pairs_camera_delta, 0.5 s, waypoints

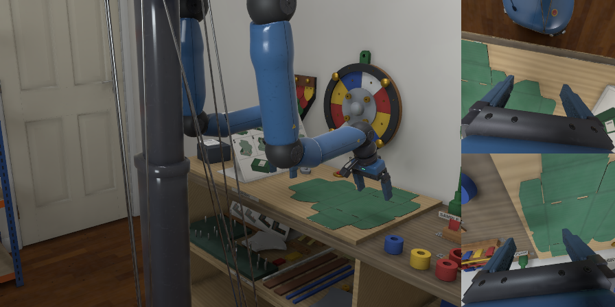R 460 120 1544, 33 80 50, -60 -23 76, 94. L 188 65 1726, 4 97 24, -60 -17 78, 94. Base. Camera 685, 0 -96 -29

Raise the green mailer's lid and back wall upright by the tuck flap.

R: position x=-14 y=+14 z=+34 rotation rx=-0.1 ry=+0.0 rz=-0.1 | L: position x=+42 y=-1 z=+56 rotation rx=-0.1 ry=+0.0 rz=+0.0 | base forward=+0 left=+0 turn_left=+0.0
